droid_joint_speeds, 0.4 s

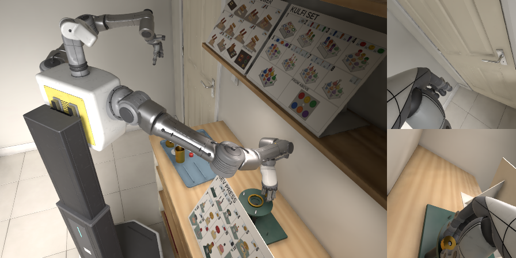R joints 1 73 -10 65 -129 102 -45, 318 -750 118, 0 0 -100, -91 -42 0, 18, tips 15 31 134, 25 65 135, 6 66 135, -12 46 60. L joints 97 47 -71 92 -112 93 -97, 661 82 488, 0 0 -100, -94 -35 0, 104, tips 9 10 133, 25 -112 135, 6 -113 135, -11 -113 131. Torso joints 925. Base. Camera -555 -843 1083, 70 39 -59, 49 -87 1

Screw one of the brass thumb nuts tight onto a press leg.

[-0.03, 0.02, -0.02, 0.06, -0.02, -0.06, -0.05, 0.80, 0.000, -0.048, 0.014, 0.004, 0.028, 0.009, 0.001, 0.030, 0.013, 0.000, 0.000, 0.000, 0.00, 0.00, 0.00, 0.00, 0.00, 0.00, 0.00, 0.00, 0.000, 0.000, 0.000, 0.000, 0.000, 0.000, 0.000, 0.000, 0.000, 0.000, 0.000, 0.000, 0.000, 0.000, 0.000, 0.000]
